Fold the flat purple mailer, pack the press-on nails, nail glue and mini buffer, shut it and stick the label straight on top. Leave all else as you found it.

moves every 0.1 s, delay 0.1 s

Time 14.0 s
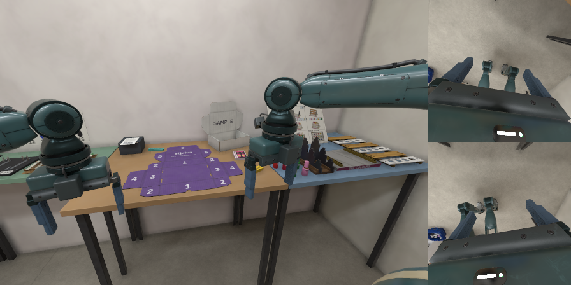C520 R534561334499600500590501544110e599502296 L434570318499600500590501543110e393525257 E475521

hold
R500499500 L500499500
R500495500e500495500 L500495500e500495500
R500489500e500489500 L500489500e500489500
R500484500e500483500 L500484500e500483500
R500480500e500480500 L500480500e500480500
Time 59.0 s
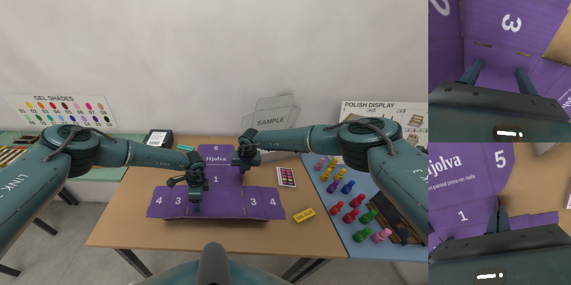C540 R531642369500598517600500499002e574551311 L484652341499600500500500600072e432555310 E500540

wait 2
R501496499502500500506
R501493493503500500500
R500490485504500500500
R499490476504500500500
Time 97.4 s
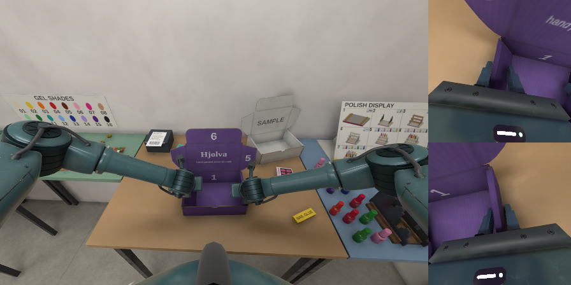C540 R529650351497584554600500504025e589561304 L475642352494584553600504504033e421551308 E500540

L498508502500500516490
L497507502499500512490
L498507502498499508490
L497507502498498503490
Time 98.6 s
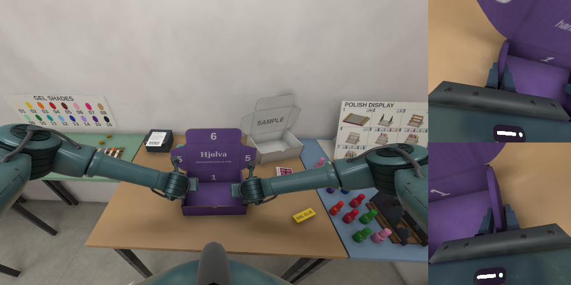C540 R529650351497584554600501504025e589561304 L472642352498583556600500504009e416552306 E500540

L500504503499501500504
L500504504
L500505504499501500500
L499506503
L499509502
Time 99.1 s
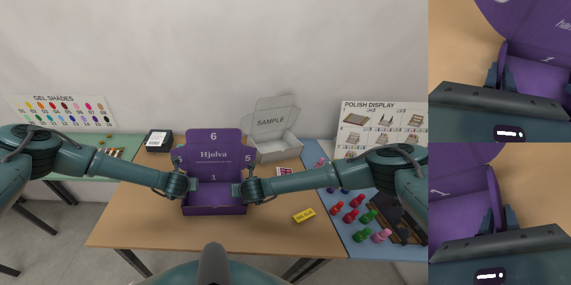C540 R529650351497584554600501504025e589561304 L472643352499583556600500502013e416552306 E500540

L499512502
L498510501499500501500
L498507501
L498506501499500501496
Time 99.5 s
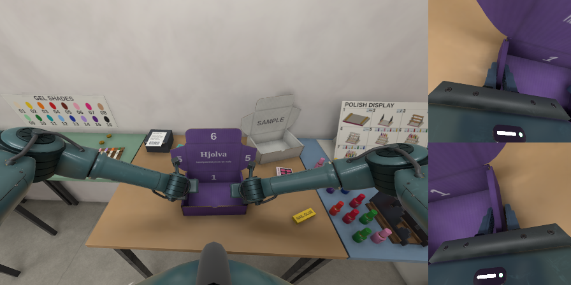C540 R529650351497584554600501504025e589561304 L472645353499583556600500502013e417554306 E500540

hold
L498506501
hold
hold
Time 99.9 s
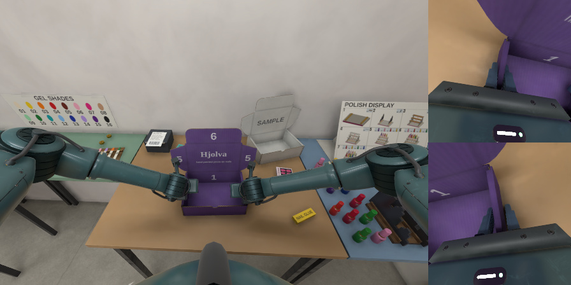C540 R529650351497584554600501504025e589561304 L472645353499583556600500502010e417554306 E500540

hold
L499505501
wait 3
L499510501e505502501
L499515501
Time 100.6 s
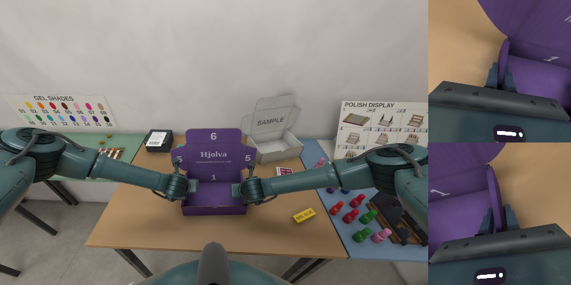C540 R529650351497584554600501504025e589561304 L472645353499583556600500502010e417554306 E500540

L498520500
L497525500
L497528500497500501497
L497527500497500501500
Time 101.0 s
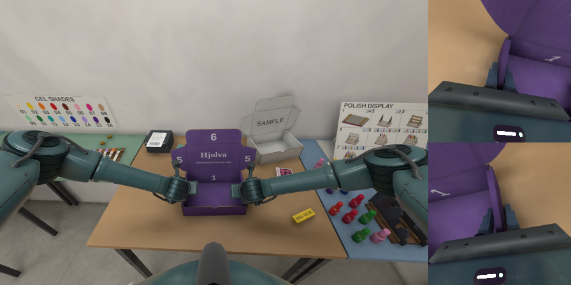C539 R529651352497584554600500504025e589561304 L472648353499582557600500502010e418555307 E500540

L497522501498500500503
L497523501498500500497
L497522501498500500496
L496520502
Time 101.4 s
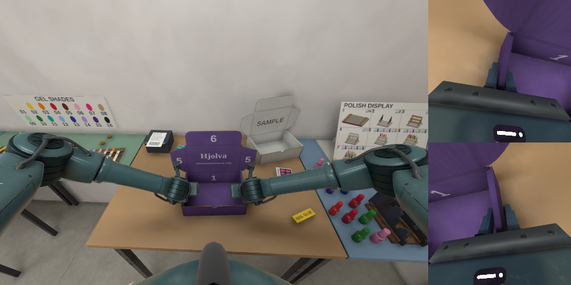C539 R529651352497584554600500504025e589561305 L472650353499584555600500502010e419557307 E500540

hold
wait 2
L500503503499500500500
hold
hold
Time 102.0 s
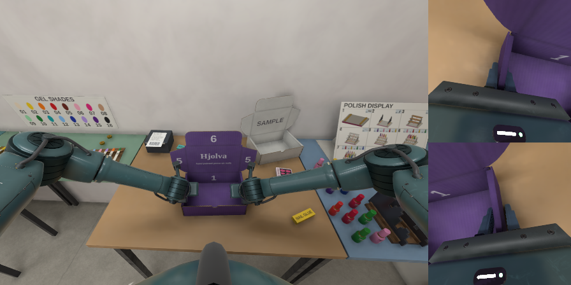C540 R529651351497584554600501504025e589561304 L472650353498585553600500502010e419556307 E500540

hold
L500501501500500500500
hold
hold
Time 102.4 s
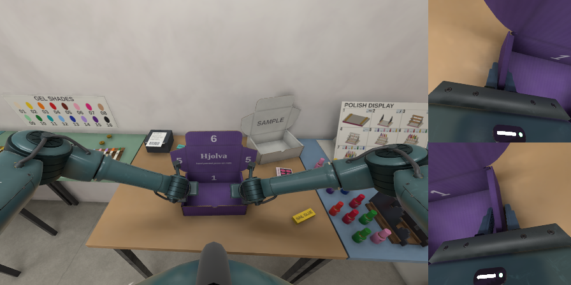C540 R529651351497584554600500504025e589561304 L472650352499585553600500502010e419556306 E500540

hold
hold
R502491502 L498510503502500500515
R503468502503501500540 L497518503504500500500
R504445504503501500540 L496520503
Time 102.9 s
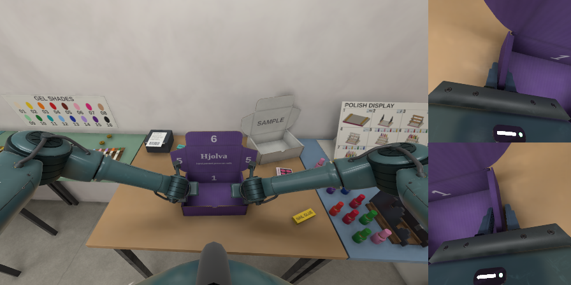C540 R529647351498584554600500504025e589560304 L472650352499585553600500502015e418556306 E500540

R512441503499502500540
R535461505493504500540
R560487507487506501540 L495516502
R571505512483507501535 L495497503
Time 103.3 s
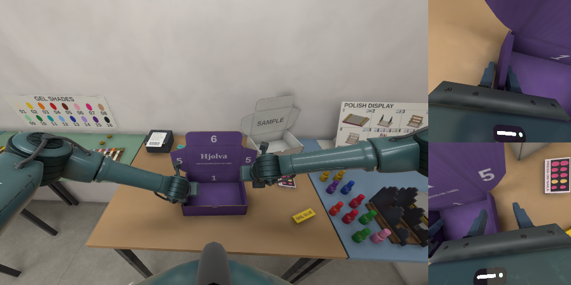C540 R539628352500587550600500500060e599547302 L472651353500585553600499502024e419556306 E500540

R570510519483508501500 L496474503
R565513528484508501500 L498448504
R559515533485508501500 L500437501501499500500
R547516532487506501500 L500452501492491498500
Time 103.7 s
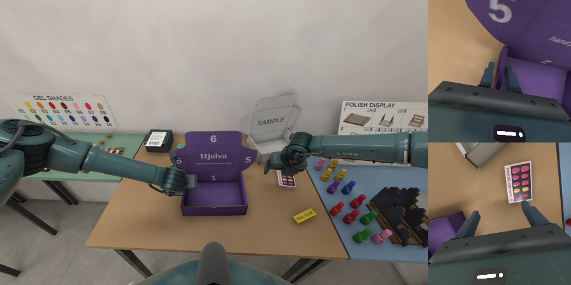C540 R568632360502596527599501488091e609543294 L471636352499584555600500502024e415549305 E500540

R533514526490504500500 L500472501484485496500
R518509515494502500500 L501487500487488496500
L501495499
L500500499499499500500
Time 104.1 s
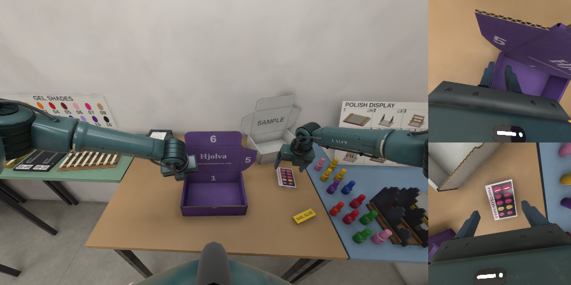C540 R580637368502599515599501483091e603549297 L471626352496591541598497517024e413539305 E500540

R500500500
hold
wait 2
R499500499 L500500499
R499500498
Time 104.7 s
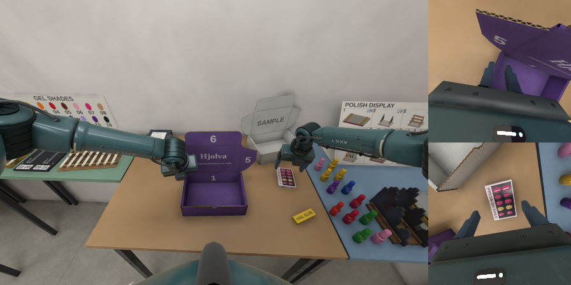C540 R580637369502599515599500483091e603549298 L471626352495592540598497518024e414539305 E500540

L499500499
R500500499
hold
hold
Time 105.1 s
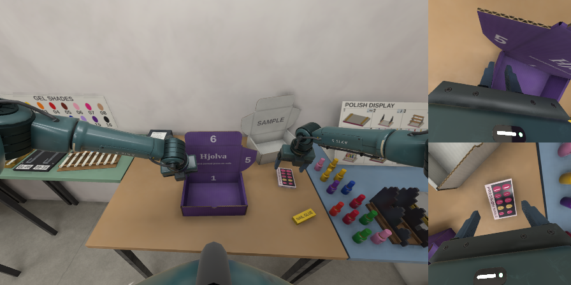C540 R580637368502599515599500483091e603549298 L471625352495592540598497518024e413539305 E500540

R502514501
R504527502
R504531501
R502525502
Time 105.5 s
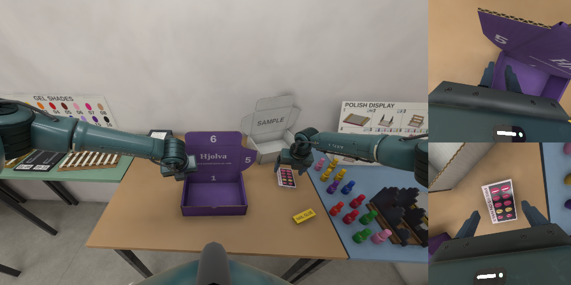C540 R581644369502599515599500483091e602552298 L471625352495592540598497518024e413539305 E500540

R501520501
R500517500
R500511500
hold
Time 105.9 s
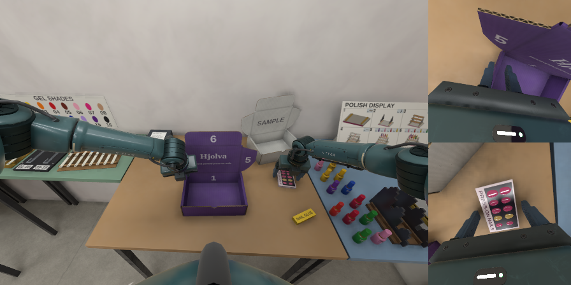C540 R581651369502599515599500483091e598558299 L471625352495592540598497518024e413539305 E500540

R500500500
R500500500500500500497
R500500500500500500496
R500500500500500500497
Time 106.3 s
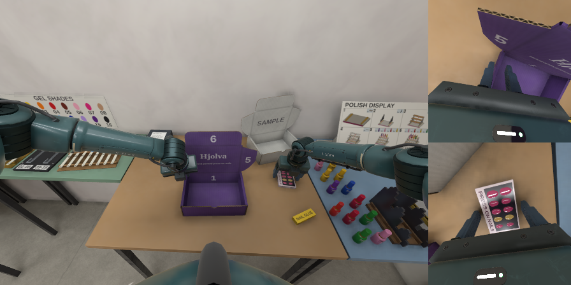C540 R581652369502599515599500483087e598558299 L471626352495592540598497518024e413539305 E500540

hold
R500500500500500499497
R500500500
R500500500500499500497
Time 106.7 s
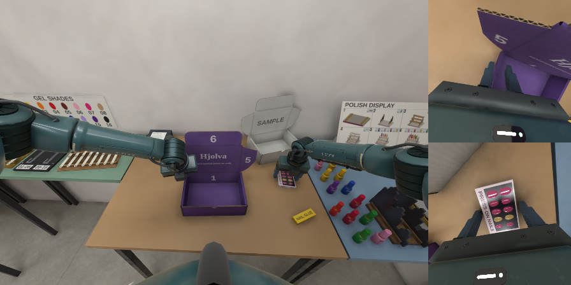C540 R581652369503599515599500483082e598558299 L471626352495592540598497518024e413539305 E500540

hold
R500500500500500500497
hold
R500500500500500500497
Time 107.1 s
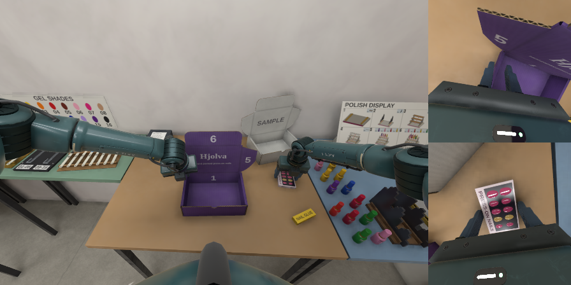C540 R581652369503599515599500484076e598558299 L471626352495592540598497518024e413539305 E500540

hold
R500500500500500500497
hold
R500501500500500500497
